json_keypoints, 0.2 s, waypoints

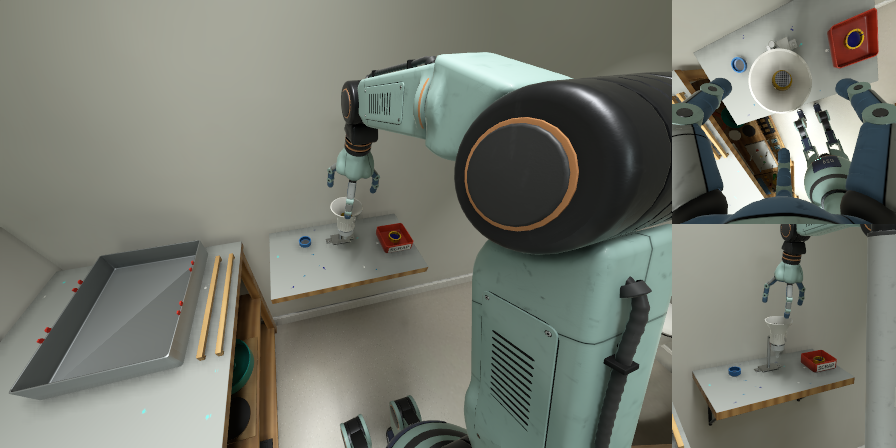R 527 -4 286, 18 0 -98, -81 -57 -15, 125, tips 0 -71 147, 61 35 147, -61 35 146. Camera 54 186 658, 69 -22 -69, -30 -96 0
{"arm": {"points": [505.2, -3.6, 404.4, 585.2, 37.6, 297.0, 468.5, -45.5, 275.8], "thumb": [0.0, -70.8, 146.6], "index": [60.6, 35.2, 146.6], "middle": [-60.9, 35.2, 146.3]}}

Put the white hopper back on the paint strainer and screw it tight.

{"arm": {"points": [463.1, -2.8, 411.2, 557.5, 41.0, 317.1, 449.1, -47.8, 279.1], "thumb": [0.0, -70.9, 146.3], "index": [60.9, 35.2, 146.2], "middle": [-61.2, 35.3, 146.2]}}
